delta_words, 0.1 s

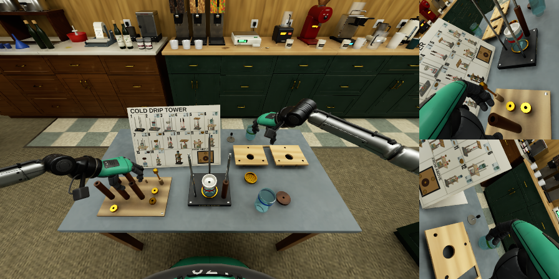R 230 445 456, 21 97 12, -56 1 83, 70, tips 15 4 125, 24 89 126, 6 89 125, -10 40 66, -22 39 60. L -291 510 275, -1 100 0, -77 -1 -64, 44, tips 15 -17 124, 24 -76 125, 6 -76 125, -10 -40 66, -22 -39 59. Base. Head 0 43. Camera 1389, 0 72 70, 100 0 0

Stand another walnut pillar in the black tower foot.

R right 0 open 1t500500500i500500500m500500500r500500500l501500499 L down 13 near 1 tipaway 0 close 1t500500500m500500500r500500500l501500500 B500500500 E499500
